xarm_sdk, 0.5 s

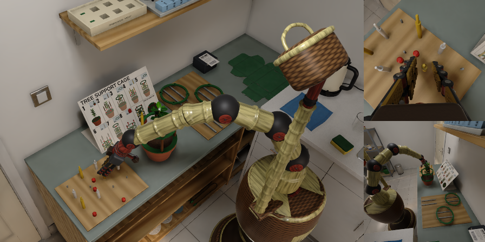R 505 690 90, 30 41 -86, 81 -59 0, 32. Camera -411 935 1463, 54 -39 -75, -53 -85 6
arm.set_servo_cartesian([505.3, 689.6, 89.7, -179.8, -30.2, 53.8])
arm.set_gripper_position(208)

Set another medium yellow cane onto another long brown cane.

arm.set_servo_cartesian([508.5, 693.6, 67.2, -179.8, -30.5, 53.8])
